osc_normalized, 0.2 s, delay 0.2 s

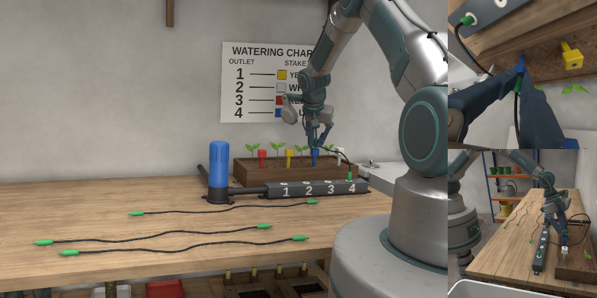R 779 -171 144, 38 -27 -88, 63 78 4, 11. Base. Camera -401 451 405, 94 -25 -22, -25 -97 3

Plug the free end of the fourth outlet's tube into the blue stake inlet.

[-0.006, 0.004, -0.032, 0.000, 0.000, 0.000, 1.00, 0.000, 0.000, 0.000]
